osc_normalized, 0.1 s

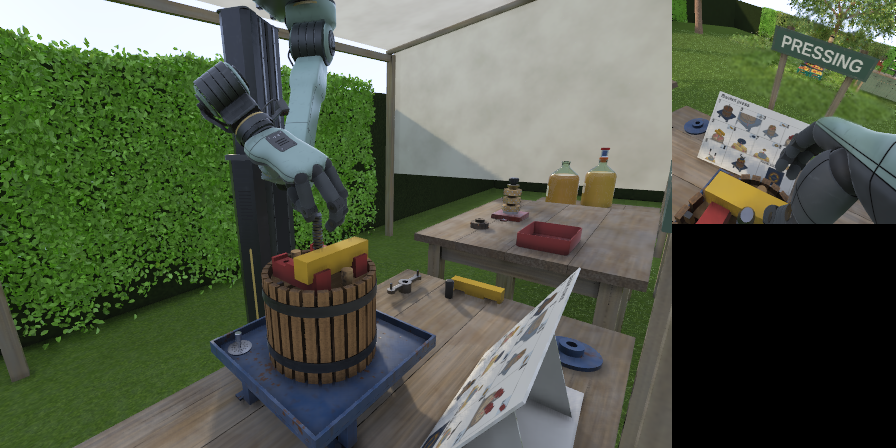R 242 -495 387, 17 28 -95, 87 -50 1, 44, tips 20 24 148, 31 88 150, 8 88 150, -13 48 79. Base. Camera 412 -1020 519, -25 93 -26, 97 25 -3

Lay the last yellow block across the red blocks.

[0.009, -0.002, 0.003, 0.000, 0.000, 0.007, 0.22, 0.000, -0.007, 0.000, 0.000, 0.009, 0.000, 0.000, 0.006, 0.000, 0.000, 0.000, 0.000, 0.000, 0.000, 0.000]
